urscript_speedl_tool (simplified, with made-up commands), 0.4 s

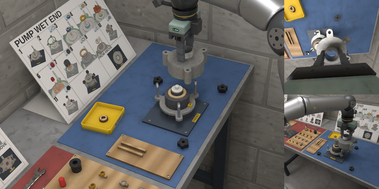R 75 667 1014, 0 100 0, 50 0 86, 45. Camera 1714, -5 62 78, 100 8 0

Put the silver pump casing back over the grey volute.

speedl(in_tool([-0.007, -0.152, 0.015, 0.00, 0.00, 0.00]), a=5)
rq_move(174)
